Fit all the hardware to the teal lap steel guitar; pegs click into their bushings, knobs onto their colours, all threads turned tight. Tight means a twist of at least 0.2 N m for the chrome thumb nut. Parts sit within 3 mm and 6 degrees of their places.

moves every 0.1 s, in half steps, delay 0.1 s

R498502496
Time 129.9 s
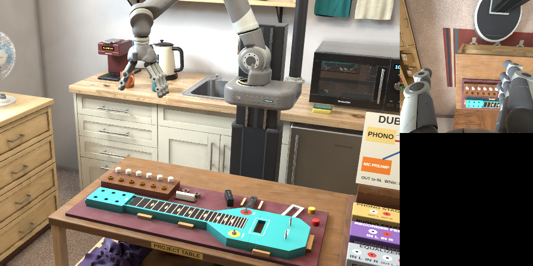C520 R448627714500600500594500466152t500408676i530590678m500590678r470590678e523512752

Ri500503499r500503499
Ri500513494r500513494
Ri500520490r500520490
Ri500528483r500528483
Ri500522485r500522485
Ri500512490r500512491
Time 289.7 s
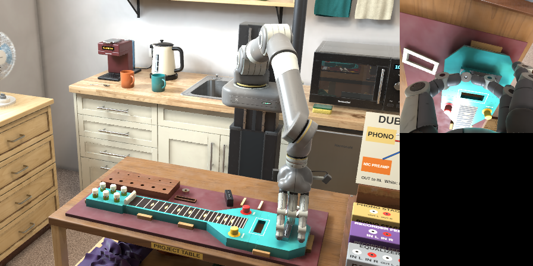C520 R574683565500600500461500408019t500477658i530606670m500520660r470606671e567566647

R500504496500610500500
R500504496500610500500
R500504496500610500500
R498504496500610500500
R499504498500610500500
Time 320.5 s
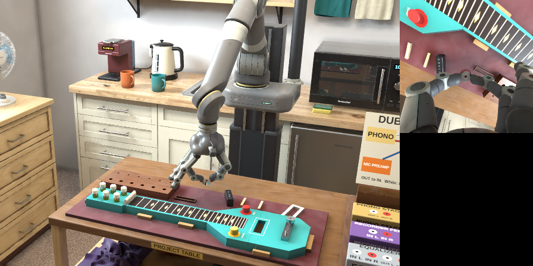C520 R513676607501600500405500469017t500477658i530609669m500518661r470611668e542538666

R545502448500400500500
R545504448500400500500
R542504447500400500500
R542502447500400500500
R545502448500400500500
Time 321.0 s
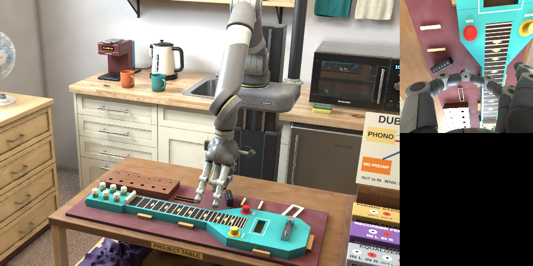C520 R526676593500600500472500404017t500477658i530609669m500518661r470611668e539543662

R545502448499402498500
R543504449500400500500
R542504447500400500500
R545504448500400500500
R545504448500400500500
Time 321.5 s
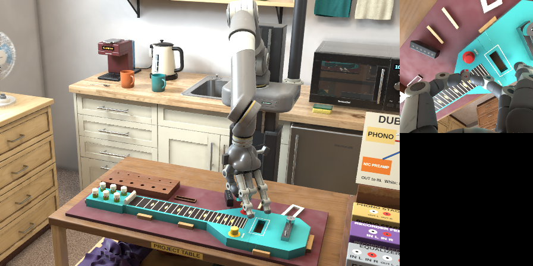C520 R538676580500600501562501422017t500477658i530609669m500518661r470611668e537552656

R544502446500400500500
R544502446500400500500
R545504448500400500500
R543504449498402501500
R542504447497404499500
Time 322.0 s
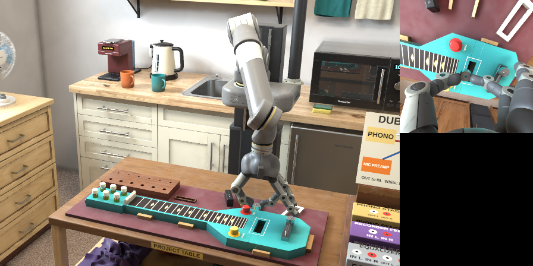C520 R550676568499600501600501497017t500477658i530609669m500518661r470611668e539562651

R547504442499408498500
R550504439500410500500e520546478
R550506439498430501500e527550477
R544510441498456501500e539550480
R533514454498478501500
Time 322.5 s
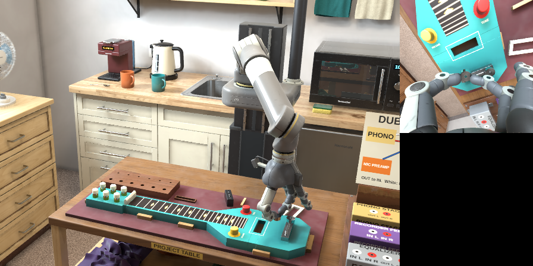C520 R563676553500600500570500572017t500477658i530609669m500518661r470611668e545580644

R518520469
R504516482
R498510487
hold
R500504491500498500500
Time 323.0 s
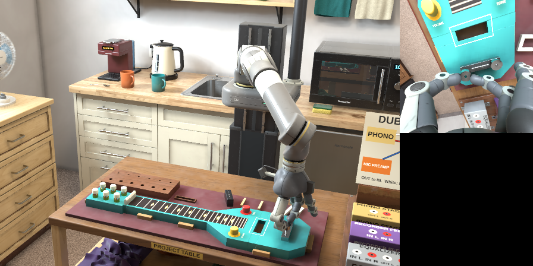C520 R568679548499600499562501578017t500477658i530609669m500518661r470611668e553591641

hold
hold
R499504489501500497500
R500508487505500493500
R500510487509500491500
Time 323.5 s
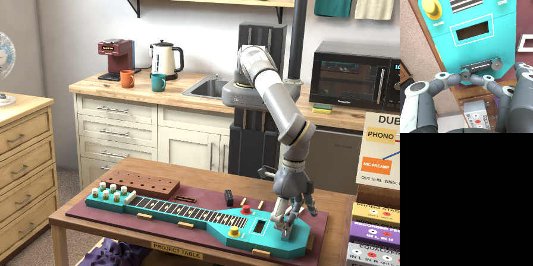C520 R568679547501600499561500579017t500477658i530609669m500518661r470611668e553594641

R500512487
R498512487
R498510487
R498512487
R500512487
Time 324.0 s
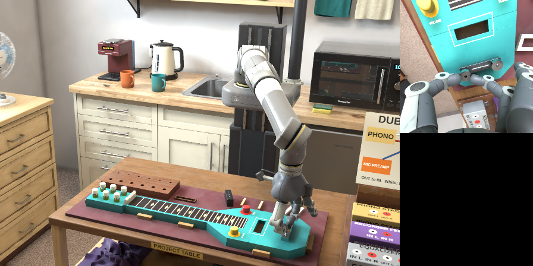C520 R568681547504600503561496579017t500477658i530609669m500518661r470611668e556599640

R501512488
R500510487
R498510487
hold
hold
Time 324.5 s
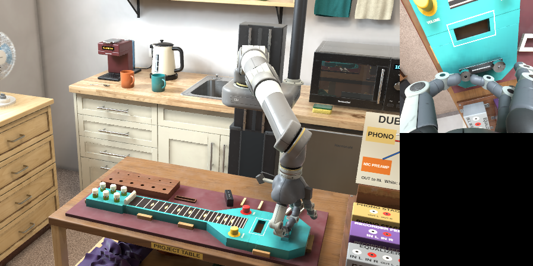C520 R568683547504600502561496579017t500477658i530609669m500518660r470611668e556600640

R499506489497524504500
R499506489496550509500i500498501m500495498
R499506489498578505500i500497502r500503498e499436507
R499506489501598502500m500495498e521448505
R499506489500608500500e529452503
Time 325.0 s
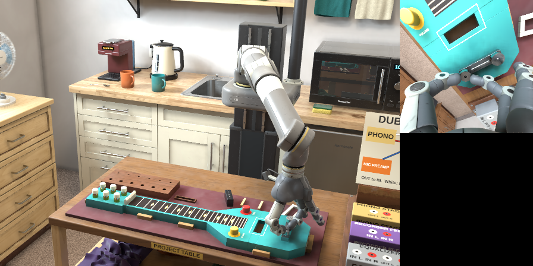C520 R568683547500600500590500544017t500477658i530607670m500517660r470612668e557594640

R497506490500608500500e534456505
R497504490500604500500e530460505
R499504489501602497500e522462504
R497504490499600498500e513462503
R499504489500598500500e512462505
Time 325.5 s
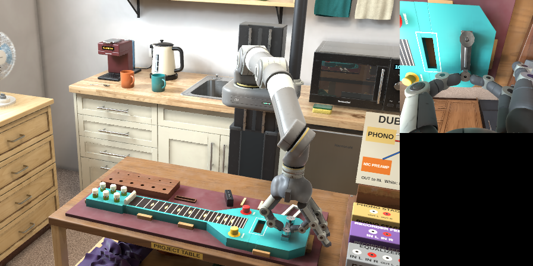C520 R568683547501600499585499448017t500477658i530606671m500517660r470614666e563593641

R499504489500598500500e513462504
R499504489501600497500e517462507
R499504489499598498500e515462503
R499504489500598500500e516462505
R500504491500598500500
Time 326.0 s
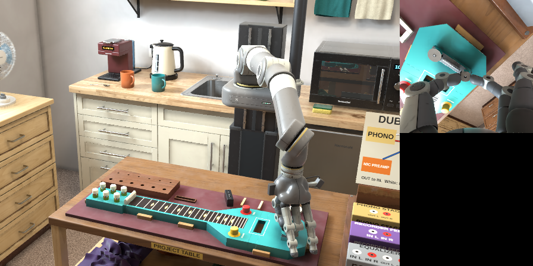C520 R567683547500600499508499400017t500477658i530606671m500517660r470614666e565593641

R500504491500598500500
R502504490500598500500
R502504490499600498500
R502504490499600498500
R501504488502600499500
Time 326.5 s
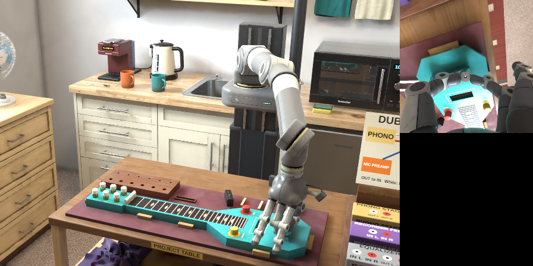C520 R567683547500600499423499436017t500477658i530606671m500517660r470614666e568593641

R501504488502600499500
R502504490500602500500
R502504490500604500500
R502504490500604500500
R502504490500604500500
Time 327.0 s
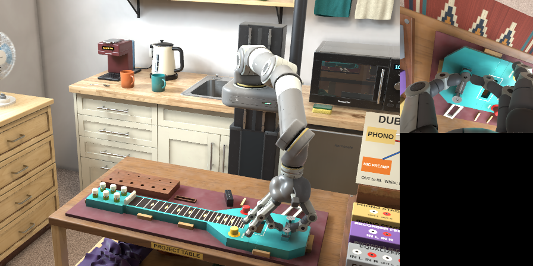C520 R567683547500600500404500528017t500477658i530606671m500518660r470614666e570594641

R502504490500604500500
R502504490500604500500
R502504490499602498500
R502504490499600498500e538474508
R501504488500598500500e539482510
